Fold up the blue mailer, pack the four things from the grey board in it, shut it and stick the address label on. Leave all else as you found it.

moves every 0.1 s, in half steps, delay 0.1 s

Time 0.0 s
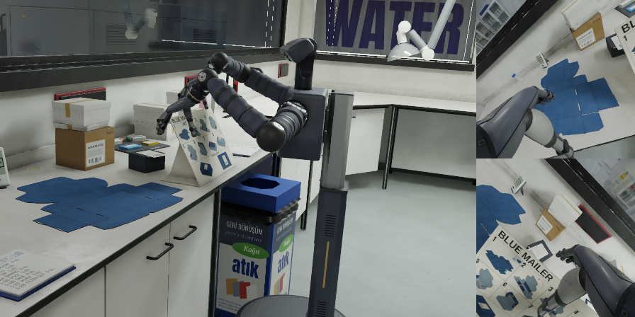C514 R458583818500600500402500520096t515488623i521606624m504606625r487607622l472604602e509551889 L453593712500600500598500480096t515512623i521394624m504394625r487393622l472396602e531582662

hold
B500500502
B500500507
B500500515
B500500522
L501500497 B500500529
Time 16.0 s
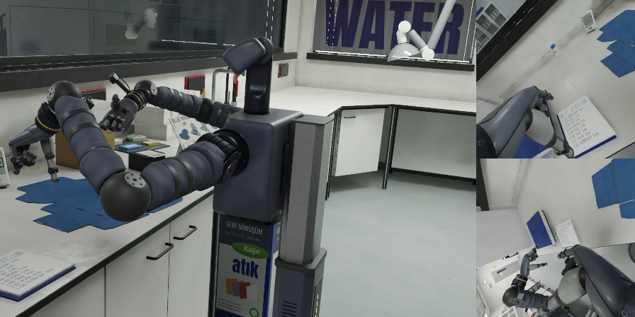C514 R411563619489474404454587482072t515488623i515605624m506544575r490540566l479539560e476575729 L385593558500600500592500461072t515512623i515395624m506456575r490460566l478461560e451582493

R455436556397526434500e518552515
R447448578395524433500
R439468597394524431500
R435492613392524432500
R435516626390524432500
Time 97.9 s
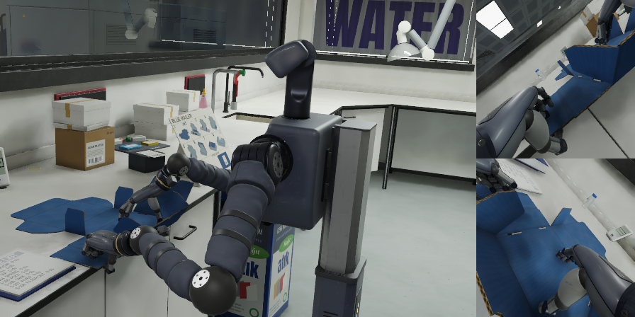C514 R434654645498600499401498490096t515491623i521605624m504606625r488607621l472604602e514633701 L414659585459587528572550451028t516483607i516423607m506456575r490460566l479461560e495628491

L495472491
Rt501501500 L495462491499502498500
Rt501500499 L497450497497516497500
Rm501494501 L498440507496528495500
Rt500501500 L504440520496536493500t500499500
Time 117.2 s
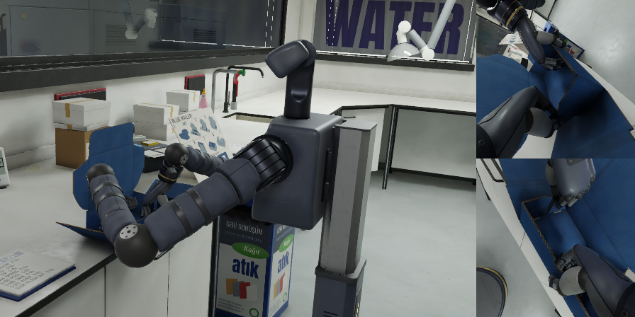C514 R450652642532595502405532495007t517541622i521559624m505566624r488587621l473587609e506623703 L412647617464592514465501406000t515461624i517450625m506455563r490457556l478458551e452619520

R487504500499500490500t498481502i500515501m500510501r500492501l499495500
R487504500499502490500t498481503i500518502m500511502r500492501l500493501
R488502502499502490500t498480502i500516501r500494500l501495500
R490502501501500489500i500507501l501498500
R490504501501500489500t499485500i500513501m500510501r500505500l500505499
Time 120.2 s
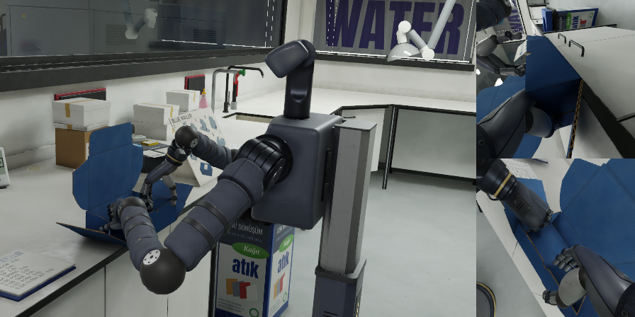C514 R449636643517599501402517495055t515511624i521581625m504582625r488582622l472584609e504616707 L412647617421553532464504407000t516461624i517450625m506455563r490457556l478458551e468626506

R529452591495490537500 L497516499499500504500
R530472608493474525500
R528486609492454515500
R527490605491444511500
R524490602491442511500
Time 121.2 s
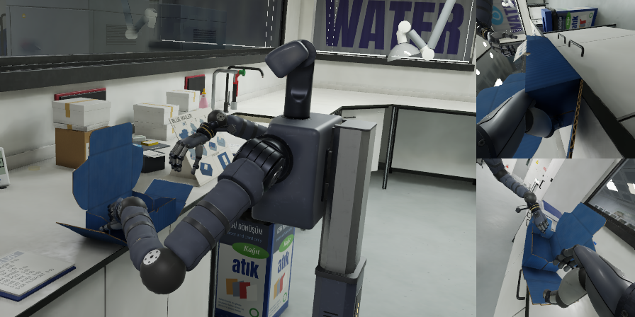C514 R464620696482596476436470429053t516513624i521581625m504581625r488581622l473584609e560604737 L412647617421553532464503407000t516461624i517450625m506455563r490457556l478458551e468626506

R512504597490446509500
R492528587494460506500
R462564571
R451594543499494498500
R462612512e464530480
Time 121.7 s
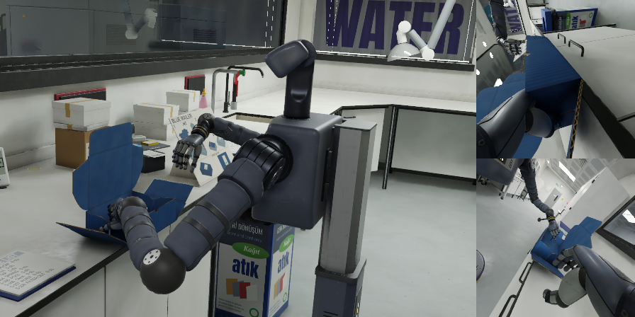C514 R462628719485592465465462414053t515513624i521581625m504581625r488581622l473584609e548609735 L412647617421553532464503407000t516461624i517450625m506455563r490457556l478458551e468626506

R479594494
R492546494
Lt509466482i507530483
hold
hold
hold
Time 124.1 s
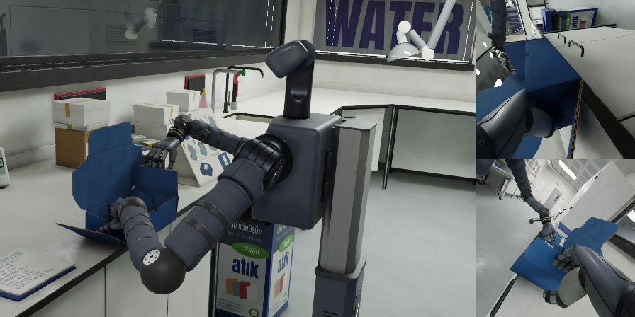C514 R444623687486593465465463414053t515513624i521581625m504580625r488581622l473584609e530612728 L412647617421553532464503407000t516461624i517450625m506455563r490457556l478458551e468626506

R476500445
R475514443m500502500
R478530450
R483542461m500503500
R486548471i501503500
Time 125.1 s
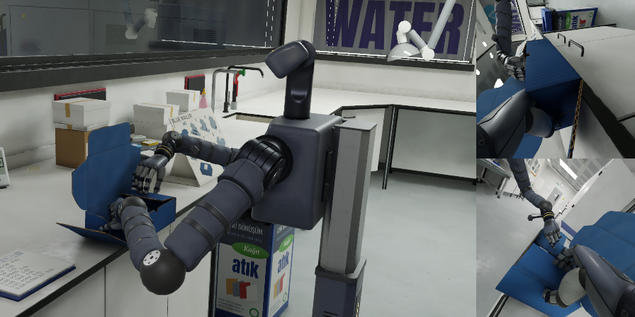C514 R437636669486593465465462414055t515512624i521582625m504583625r488581622l473584609e523619721 L412647617421553532464503407000t516461624i517450625m506455563r490457556l478458551e468627506

Rt499500500
R496504499i500499500m500497500
R493516498507498496500m500497500 Lt508466482
R491528497513496494500i500497500m500495500r500498500l500497500
R491534497515496493500t500508500i499496500m500498500r500495500l500495500
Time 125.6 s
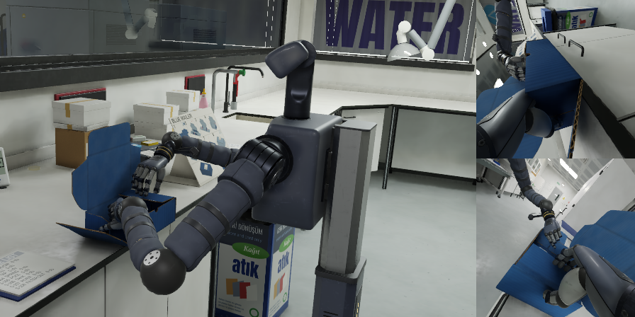C514 R436637669487593466466464413055t515512624i521581625m504583625r488581622l473584609e523619721 L412647617421552532464503407000t516461624i517450625m506455563r490457556l478458551e468627506

R494532500517498493500
R496530501521500493500t501509500i500497500m499499500r500496500l500497500
R497530499521500493500i500496500m499497500l500498500
R497520499513500494500t500506500i500496500r500497500l500497500 L497516497
Rt500506499i500496500m500498500r500497500l500497500
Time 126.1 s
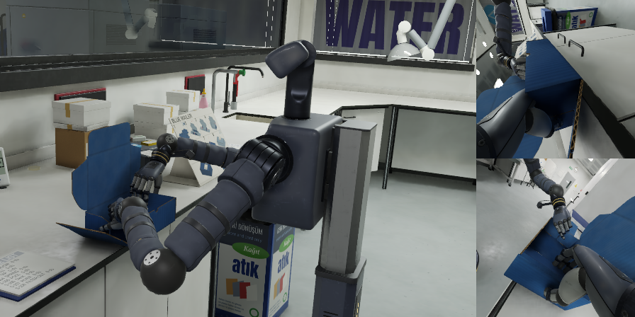C514 R436644669493598482466480408047t515516625i521577625m504579625r488576622l473578609e519617720 L412647617421553532464503407000t516461624i517450625m506455563r490457556l478458551e468627506

Rt500507499i500496500m500498500r500497500l500497500
Rt500508499i500496500
Rt500509499i500495500m500498500r500497500l500498500
R497508499504500499500t500511498i500494499m500497499r500498499
R499524503513500496500t501512498i500494499r500498499l500498500
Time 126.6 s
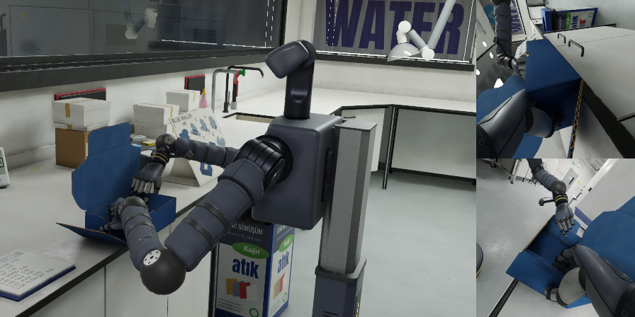C514 R436645670494598484465482408042t515518624i521574626m504576625r488573622l472574609e519617719 L412647617421553532464503407000t516461624i517450625m506455563r490457556l478458551e468627506

R499540504522500491500t501513498i500494499m500497500r500498499
R499532504518500492500t501512498i500494499l500498500
R499516504510500497500t500511498i500494499m500497500l500498500
R499506504506500498500t500511498i500493499m500496499l500497500
R499504504t500511498i500493499r500499500
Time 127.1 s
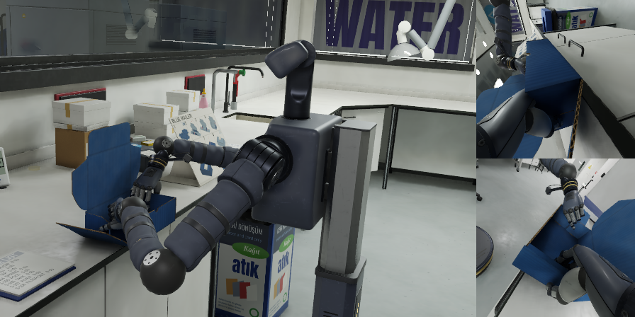C514 R437651671498600496465496407028t515527623i521568624m504572625r488570621l472571609e517616719 L412647617421553532464503407000t516461624i517450625m506455563r490457556l478458551e468627506

R499504503502500499500t501511498i500493499m500496500l500497500
R499504503502500499500t501512497i499493498
R499502503t501512497i499492498m500496500r500499500l500497500
R499502503t501513497i500492498m500496499l500497500
R499500503494500502500t501513496i500492498r500499500
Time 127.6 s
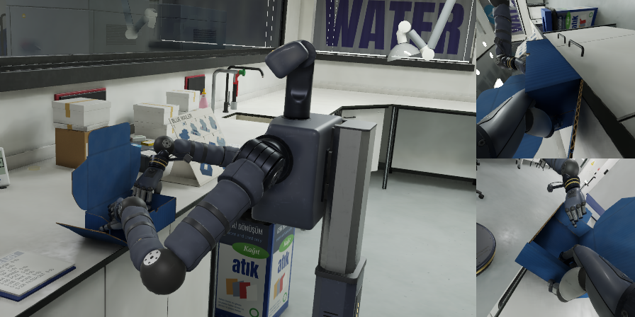C514 R437651673499600499465498407017t515533622i521563624m504567624r488569621l472568609e517615719 L412647617421553532464503407000t516461624i517450625m506455562r490457556l478458551e468627506

R497500505489500504500t501514496i500492498m500496499r500499500l500497500
R499500504483500505500t501515495i499492497r500498500
R499498503479500507500t502514495i499492497m500496499l500497500
R499498503476500510500t502515495i500490497r500498500
R499498503474500510500t502515494i500489496m500497499r500498500
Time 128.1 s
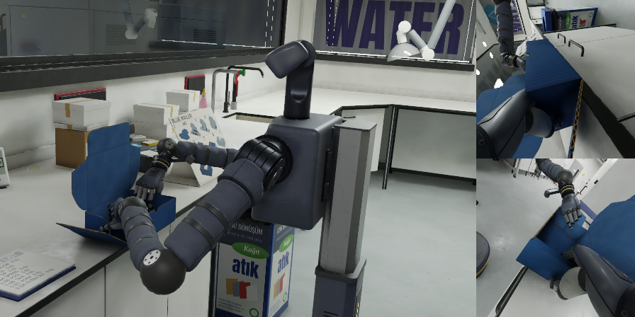C514 R438651674495599487465487407006t515539621i520558623m504561623r488567621l472563609e521618720 L412647617421553532464503407000t516461624i517450625m506455562r490457556l478458551e468627506

R499498503471500509500t502517493i500487495m501496499r500498500l501498500
R499498503471500509500t502519492i499486495m501495499r500498500
R497498503482502508500t503521491m500497499r500498500
Rt503524489r500498500
R497500503492504502500t503526489r500497500l500497499
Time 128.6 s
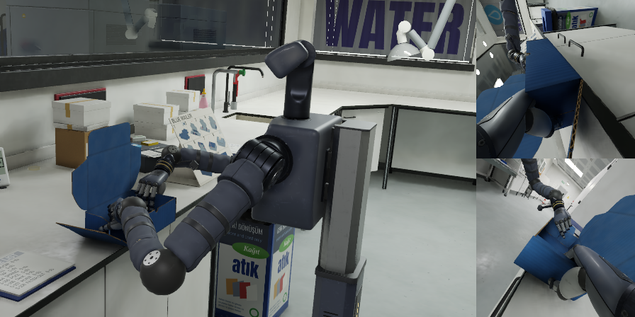C514 R438651674488594468468466412005t515536623i521556624m504557623r488564621l473564609e525623719 L412647617421553532464503407000t516461624i517450625m506455562r490457556l478458551e468627506

Rt503527488
Rt503528487i499487494m500498499r500497499
R497500503494504502500 Lt506473488i505523489
R497500503498502501500t503529486i500486494m500497499r500497499l499498500e504494505 L497514499t502491497i501508497
R496500501504502499500 L497510499t500501500i500499500
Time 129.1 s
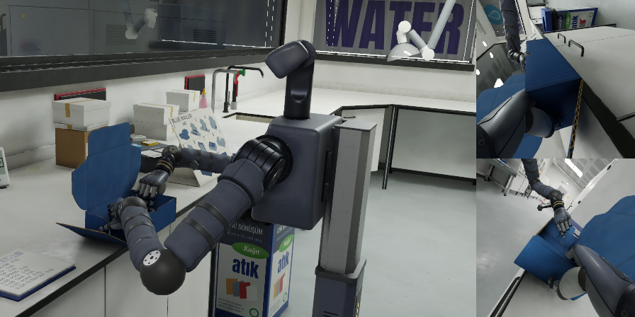C514 R438651674488594468468466412005t515537622i520556624m504558623r488560620l473564609e525623719 L412647617421553532464503407000t516461624i517450625m506455562r490457556l478458551e468627506

R496500499507502496500t504530485i499484493m501496498l500498500 Lt500502500i500498500
R497500497511502494500 Lt501503500i500498500
R497502497511502494500t504532484i499480491m501492497r500498500l500498500 Lt501504500i500497500
R497502497509502495500 Lt500512500i498486500m500501505r500501504l500501501
R497502499506502498500t506533483i503478490m500491497r501496499l500498500 Lt499512500i498484500r500501503l501502505
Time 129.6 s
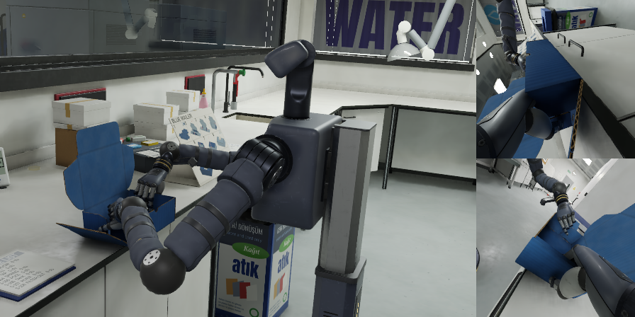C514 R438651674492597478466476409004t514539622i517557624m505558623r488560620l472563609e523620720 L412647617421553532464503407000t516465624i517447625m506455562r490457556l478458551e468626506

Rt507534481i503477489m500491496r501495498l500498500 L497506499t499507500m500501511r500502507l500501504
L503482497m500500509r500501504l500501503
L508450493499500498500t500492500i500505500m500500508r500501506l500501505
Rt505535480i498479490r500496499l500497500 L513410488491498471500t500493500i500506500m500500502l501501504
L519388488480494443500t500494500i500506500
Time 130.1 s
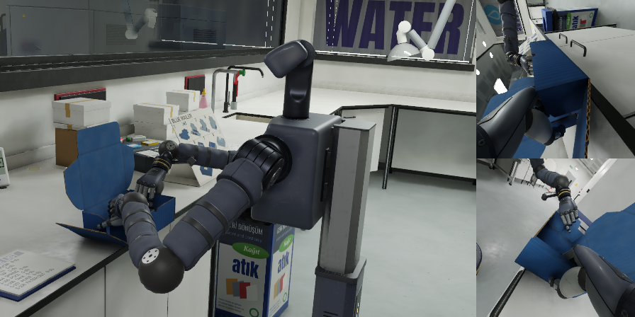C514 R437651674492598480465479409003t515539623i522556624m504558623r488559620l472561609e523619721 L413642616421553531465503407015t515474624i515432626m506457575r490460563l478461557e467624505

L530406509487486433500t500496500i501506500
Rt505535481m500490496r500496498l500497499 L541438535500474435500t500496500i501506500
L544468559510462438500t500496500i501506500
L546488573517454440500t500496500i501506500
R496502501500500500500 L548498579520450443500t500496500i501506500
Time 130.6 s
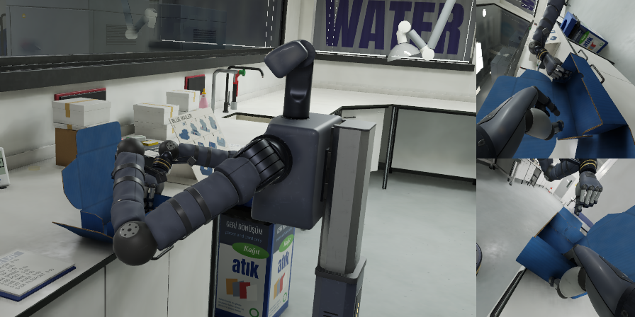C514 R437651674492598480465479409003t515539623i521557625m504557624r488558620l472560609e523619721 L423623621459589518487514402001t515466624i516442626m506457575r490460566l479461559e451617519

R492502502500498500500 L546502580518448446500t500496500i501506499
R489502504500496500500 L541504583509442457500t500495500i500504499
R483502507500494500500 L534508586499434469500t500495500
R482504508500494500500 L527506590491428478500t500496499i500504499m500500499
R482504508500494500500t504534481i499477489m501490494 L523508591484426482500t500494498i501507498m500500497r500500497l500500498
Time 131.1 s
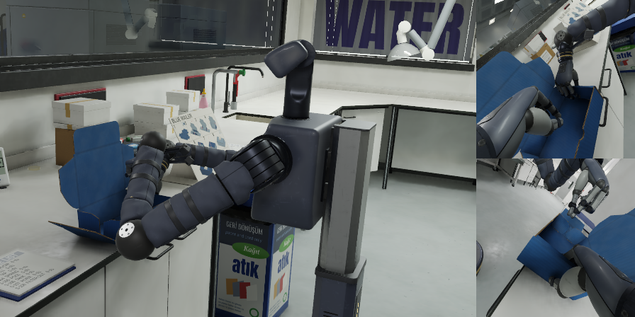C514 R435651675493598480468479407003t515539623i521557625m504557624r488558620l472559609e519618719 L436624643492598516546518413000t515460625i517448626m506457575r490460566l479461559e448626548

R483502507500494500500 L522510589481430485500t500496498i501506498m500500497l500500497e493454649
R487502504500494500500 L521514586482438489500t501495498m500500497r500500497e489428623
R489502504 L519520574490462495500m500500497r500499498l500499498e493436584
R492502502500498500500 L518524557497486499500m500500497r500499498e496456547
L512518530t500496499l500499499e497478518
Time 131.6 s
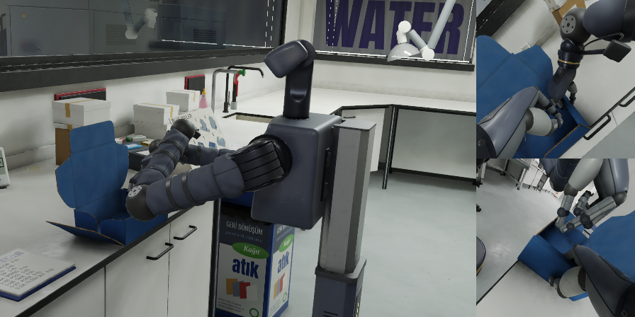C514 R431651676494598480473479406003t515539623i520558625m504557623r488557620l472558608e514617716 L443628666500600500587500451000t515460624i517449625m506457570r490460562l479461556e446614583

hold
hold
Rt504533482
Li501504499
hold
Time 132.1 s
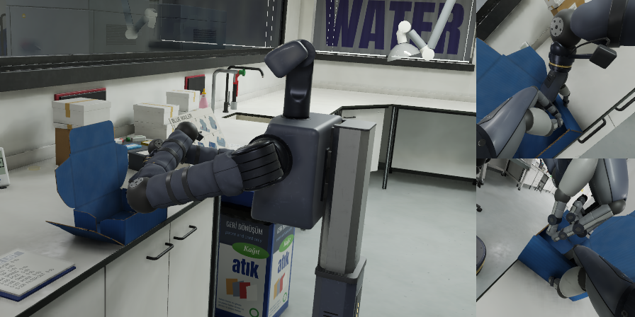C514 R431651676495598480474479406003t515539623i520558625m504557623r488557620l472558608e514616716 L445630670500600500588500452000t515460624i517449625m506457569r490459561l478460555e446611585

L500500500
L504498499
hold
hold
hold
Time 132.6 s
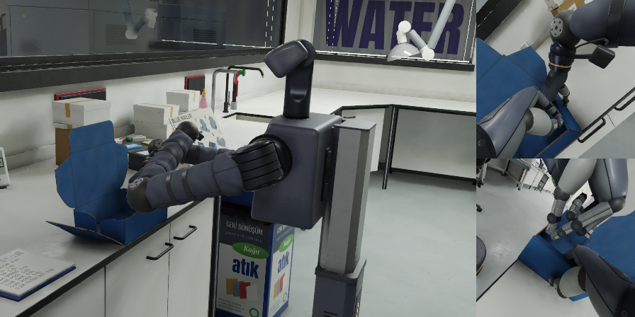C514 R431651676495598480474479406003t515539623i520558625m504557623r488557620l472558608e514616716 L445630670500600500588500452000t515460624i517449626m506457569r490459561l478460555e446611585

Rt503533482m501489494 L497506499t501496498e497496497
L497512499i501503499e493492492
R499504498 L497516499e493492490
L499520498t500496499e495498491
R500506500 L499522498i500502499e498502492
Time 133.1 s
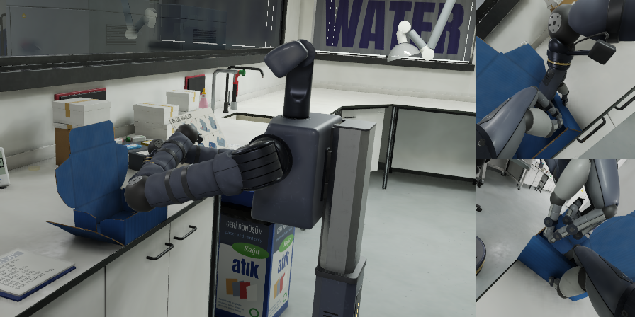C514 R431651676494598480473479406003t515539623i520557625m505557623r488557620l472558608e514616716 L445633670500600500588500452000t515461624i518450625m506457569r490459561l478460555e445610584

R500508500 L500520500i500501499
Rt502532483r500497499 L498526501t501488495i501508496
L497532499497500499500t502480492i503517492
L496532499t504474487i505523487m500499498r500499498l501500499
Lt505470483i507528482m500500497r500500497l501499498
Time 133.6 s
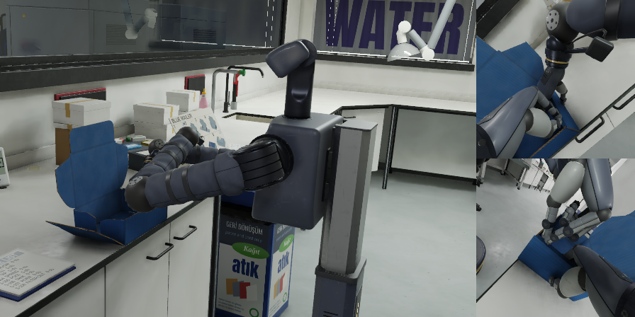C514 R431651676494598480473479406003t515539623i520558625m505557623r487557620l472558608e514616716 L446634670500600501587500451000t513459623i517451625m506457568r490459561l478460555e444610583

Li508527483m500500497r500500497
Li507527483m500500497r499499497l500499498
Lt507471485l500500498
Lt507470486m500499498l500499498
Rt502524489i500482492m500491495 L491528497i506527484r500499499
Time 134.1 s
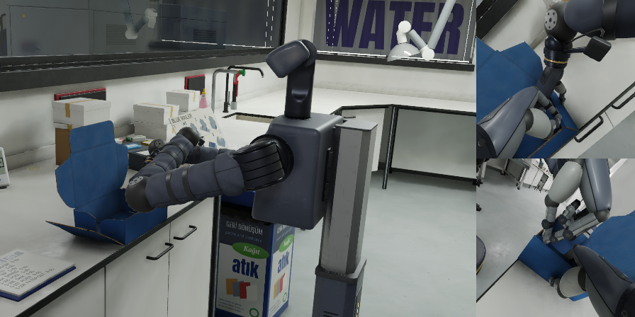C514 R431651676494598480473479406003t515539622i520558625m505557623r487557620l472558608e514616716 L446634670500600501587500451000t511458622i517453624m506456564r490458557l478459552e445610583

Rt500509497i500494498m500497498r500499500
R498506501t500499500i500501500m500501500r500501500l500501500 Lt508469485i507528483
R498504501t500498500i501502500m500502500r500502500l500502500
R497502499t500497500i500503500m500503500r500503500l500503500 Li506529483
R496502501t500496500i500503500m500504500r500504500l500505500
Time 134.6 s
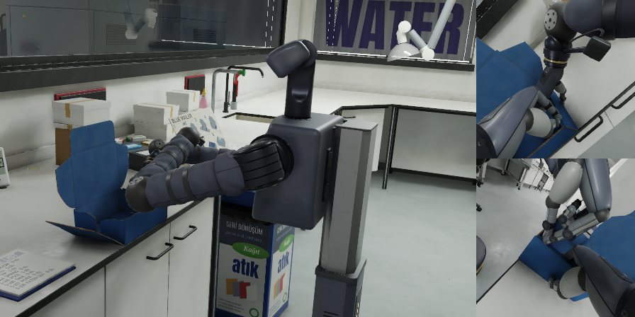C514 R431651676494598480473479406008t514537623i520560625m505560623r487559620l472560608e514616716 L446634670500600501587500451000t511457622i517452624m506455563r490457556l478458551e445610583

R494502502t501489501i500508500m500508501r500508501l500510500 L487522498t508470486
Ri501506500m500506501r500507501 L489496497t507483493i503516491m500500502r500501502l500501501e493486498
Rr500505501l501506501 L487468492498504501500t505509501i499490500m500501507r500503504l500501503e481458492
Ri501501500m499501501 L470458465500524500500t505529503i497471502m500500508r500502508l501502507e468462445
Rm499501501r500501500 L453470433500548500500t504529502i498471501m500500506r500501507l501502506e465480396
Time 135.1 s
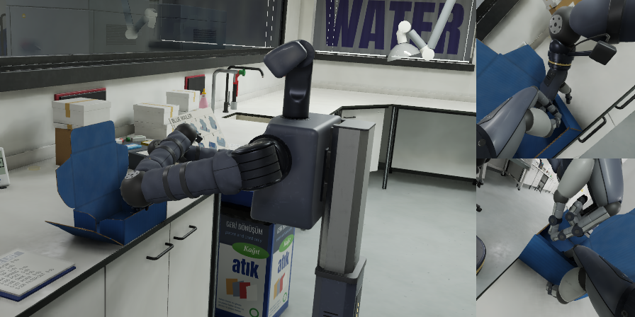C514 R430651676495598480473479406026t515526624i520568625m505567624r487567621l472570609e514617716 L444632669500600499587499451000t511458623i517449625m506456566r490459558l478459552e443606583

L438488411502562499500t501520500m500499503e475506363
R499494496502502499500r500501500 L429498401502568499500t500507499m500500502r500500502l500500502e489510354
R499464496506510498500 L427510402500566500500m500501503l500500501
R504430499511518496500 L432522411500554500500r500500501
R519410508523512493500 L447554433502530499500
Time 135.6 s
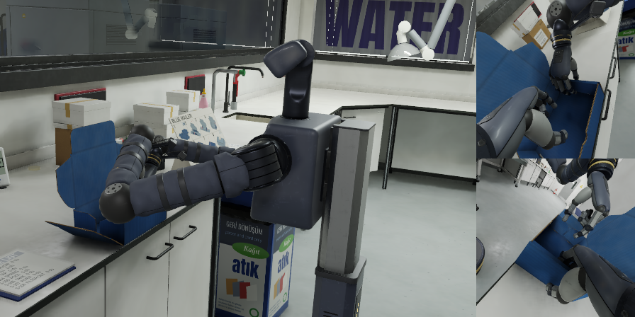C514 R430648676495598482470481406028t515525624i521568625m504568625r487569621l472571610e514615717 L427629647500600499548499413032t515486624i515421626m506456573r490460566l479460559e437605549

R530414516532504488500 L465586457502510499500
R521448512522502491500 L483600478
R506484506 L494596494
L500574500
R501500502 L501550502
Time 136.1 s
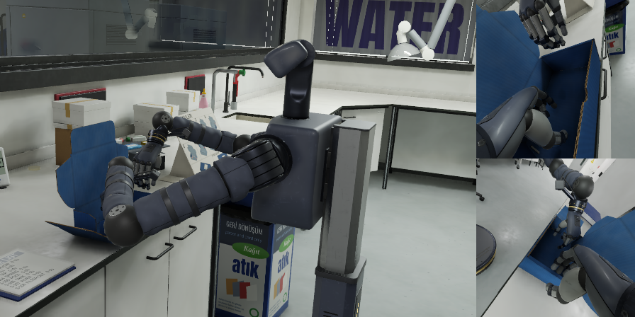C514 R435631679500600500464500407028t515525624i521568625m504568625r487569621l472571610e513605722 L419652636501600500536500407032t515486624i515420626m506457575r490460566l479461559e443614536

L500524500
hold
Li500499500
Lt501500501i500499500
hold
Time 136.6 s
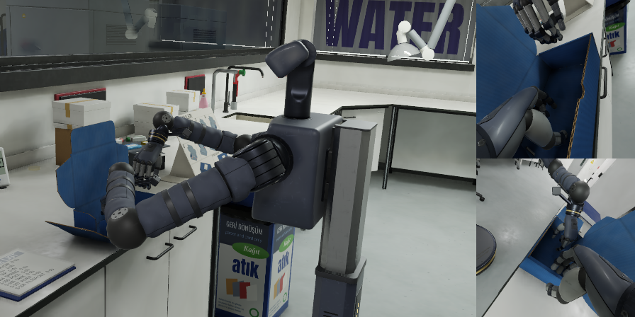C514 R436631679500600500464500407028t515525624i521568625m504568625r487569621l472571610e513605722 L419654636500600501536501407032t515486624i515422625m506457575r490460566l479461559e444615536

hold
R494516502500498500500
R490530503 Li500498501
R493534504
R496528508e505504503
R499536511i500502501
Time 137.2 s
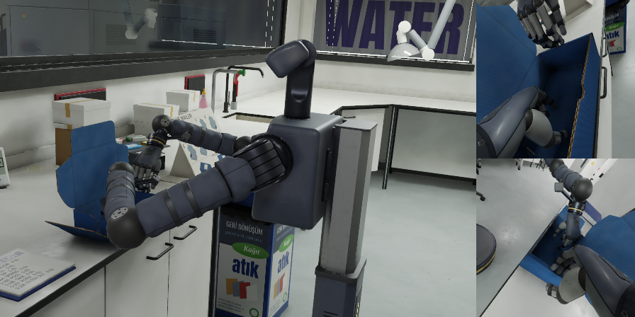C514 R435634679499600499465499406027t515525624i521567624m504567625r487569621l472571610e513607721 L419654636500600501536501407032t515486624i515421626m506457575r490460566l479461559e444615536

R498544513m500502501 L500524500497500499500i500498500
R498546513i500503502 Lt502502501
Rm501503501
Ri500504502 Lt502503501i500500499
Ri500504502 Lt503504500
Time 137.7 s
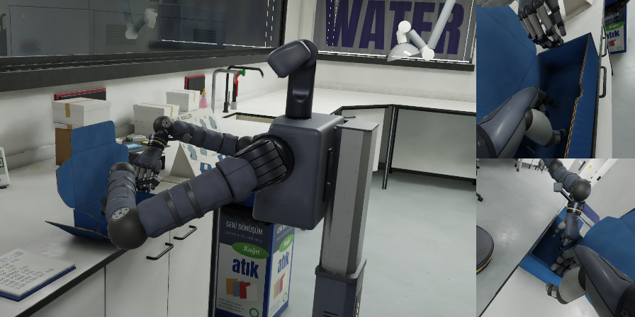C514 R435635679498600497465497406027t515525624i521567624m504567624r487569621l472571610e514607722 L419654636499600500536501407030t514483624i515419626m506457575r490460566l479461559e444615536

Rm500503502 Lt503505500i501501499
Ri500504503 Li500501500
R499542511t500494501i500510503m500509502r500506500l500506500 L496518501
R499530511t500489501i500518502m500516501r500511500l500511500 L496490501t504505501i500501501
R497518509t500490500i500519500m500516500 L496456501t504506501
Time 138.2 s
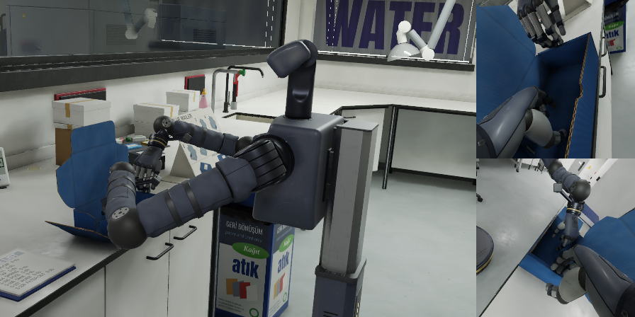C514 R435634679498600497465496407030t515524624i521568626m504570625r487570621l472572610e515607722 L419654636499600500536500407031t514484624i515420625m506457575r490460566l479461559e444615536

R497498505i500518500 L493412504t500501500
R497480499i499517500m500499500 L493390498502502499500t498498500e478446503
R499468496i500499500m500495500 L496390474509512501500
R500474494502506499500i500492499 L499404446516524503500
R490488470502530499500i500491499 L500420420523536505500t499499500
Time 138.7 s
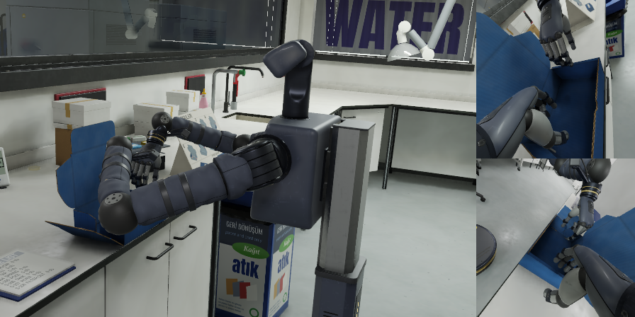C514 R435631681500600499465500406056t515514624i521588626m504582626r487580621l472582610e513604722 L418632634499600502532502405033t516487625i515421626m506457575r490460566l479461559e440606534

R477498442500556500500 L494436401527542506500t499501500i500499500
R474504431500568500500 L484464390524534503500
R475506428501568502500 L476486384519520500500
R476514430501562502500 L471500383515512500500
R477528434500552500500 L469504382512508498500
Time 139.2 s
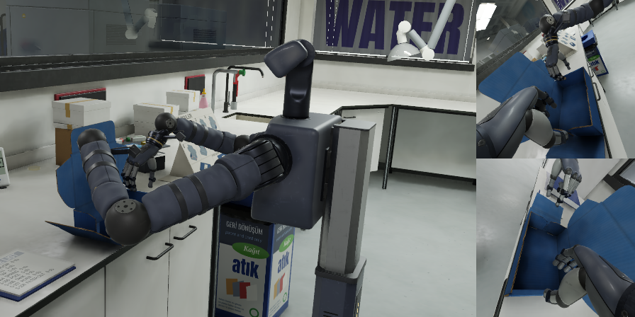C514 R429630667500600500425501433051t515514624i521580625m504580626r487580621l472582610e512605720 L415617609499597523504524403034t515487625i515420626m506457575r490460566l479461559e451602509

R480558450498532501500 L467506383512506498500
R487588466e498538480 L467506383510508499500
R495594485 L467506384510508499500
R499580498 L470504394510506499500e528478470
R501560502 L481502435506504500500
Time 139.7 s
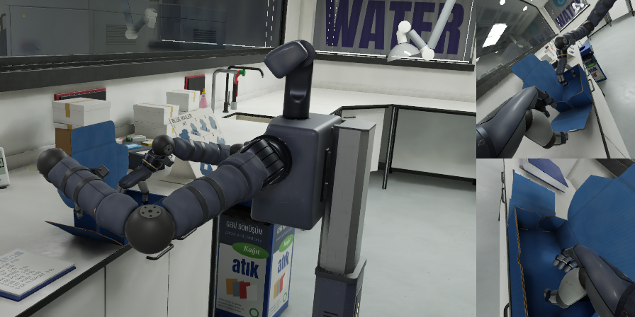C514 R425647655500600500411500454051t515514624i521580625m504580626r487580621l472582610e509613714 L406618577501594535497535406034t515487625i515420626m506457575r490460566l479461559e464598493

R502542499 L495502477
R503526501
R503526503501500497500
Rt501501501
hold
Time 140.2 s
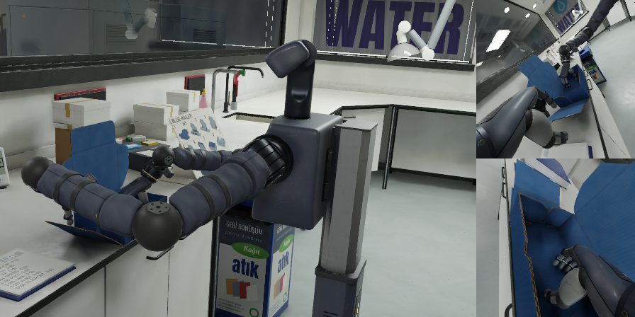C514 R425654654499600500411499454051t514514624i521579625m504579625r487580621l472582610e510616713 L405618568501593538495538407034t515487625i515420626m506457575r490460566l479461559e466596491

Rt502502501i500500501
hold
L495502504
Rm499501500 L493504504
hold
hold
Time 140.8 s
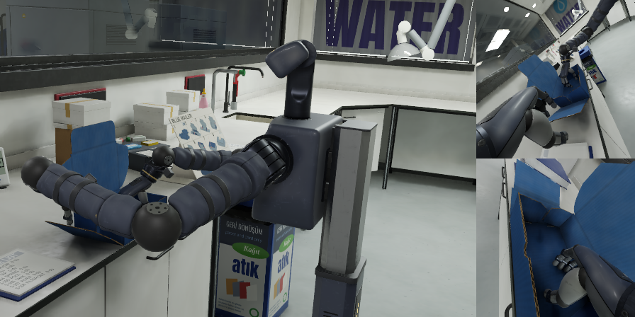C514 R425654654499600500411499454050t514514624i521579626m504579625r487580621l472582610e510616713 L404618568501593537495537407034t515487625i515420626m506457575r490460566l479461559e466596491

Rt503502500
Rt503502501m501500500
Li500498500
Lt500506500i501492501m499499511r500501505l500501501
Rt503502500 Lt500515501i503485501m498490532r499499525l502503513
Lt500521499i505479499m498462546r497473550l499491538
Lt500518497i505485498m498441536r498439548l493459547
